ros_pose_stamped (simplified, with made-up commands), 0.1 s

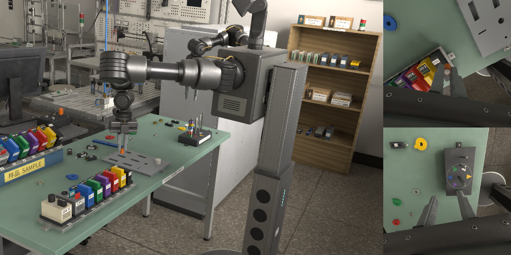R 504 -321 242, 0 0 -100, -97 -24 0, 39. L 441 344 153, 0 0 -100, -67 -74 0, 13. Base. Camera -517 1531 761, 45 -84 -31, -86 -50 9
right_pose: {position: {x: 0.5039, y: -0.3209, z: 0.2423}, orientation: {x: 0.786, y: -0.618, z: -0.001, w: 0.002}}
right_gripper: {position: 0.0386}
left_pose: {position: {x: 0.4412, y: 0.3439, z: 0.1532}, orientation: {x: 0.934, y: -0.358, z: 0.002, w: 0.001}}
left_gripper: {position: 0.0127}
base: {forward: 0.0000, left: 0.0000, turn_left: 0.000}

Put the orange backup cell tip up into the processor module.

right_pose: {position: {x: 0.5038, y: -0.3209, z: 0.2425}, orientation: {x: 0.786, y: -0.618, z: -0.001, w: 0.002}}
left_pose: {position: {x: 0.4383, y: 0.4136, z: 0.1529}, orientation: {x: 0.934, y: -0.358, z: 0.002, w: -0.001}}
left_gripper: {position: 0.0079}
